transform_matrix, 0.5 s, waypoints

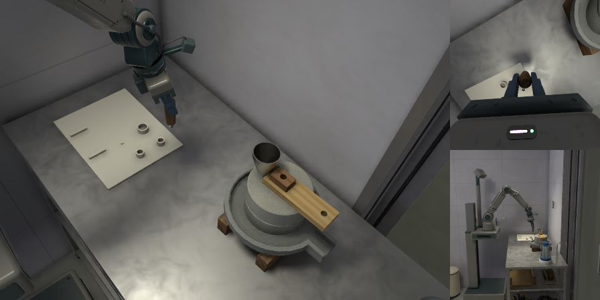R 588 31 179, 25 -10 -96, -34 -94 1, 25. Base. Camera 235 -525 807, 45 46 -77, 76 -64 6
matrix: 0.906 -0.339 0.254 0.588 -0.325 -0.941 -0.100 0.031 0.273 0.008 -0.962 0.179; gripper: 0.025
base: 0.000 0.000 0.000

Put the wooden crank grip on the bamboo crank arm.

matrix: 0.906 -0.340 0.253 0.617 -0.326 -0.940 -0.099 -0.136 0.272 0.008 -0.962 0.273; gripper: 0.000
